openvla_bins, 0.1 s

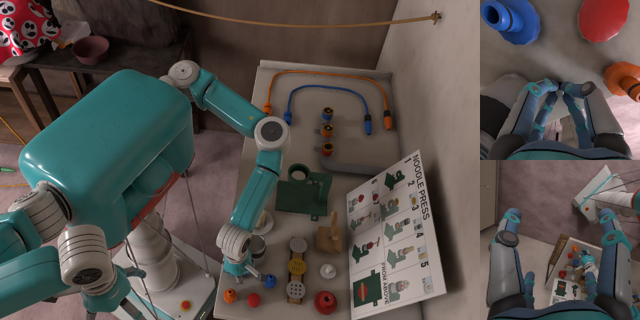R -232 274 767, -1 63 78, 52 -66 54, 126, tips 0 -73 123, 72 0 123, 0 72 123, -72 0 123. L 0 329 1189, 7 61 79, 4 79 -61, 12, tips 0 11 123, 12 0 124, 0 -14 123, -16 0 123. Base. Camera 1147, 1 -63 -78

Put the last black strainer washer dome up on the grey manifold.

128 128 128 128 128 128 255 128 128 128 128 128 128 128 128 128 128 128 128 128 122 120 128 128 128 0 128 128 128 128 128 128 128 128 128 128 128 128 128 128 128
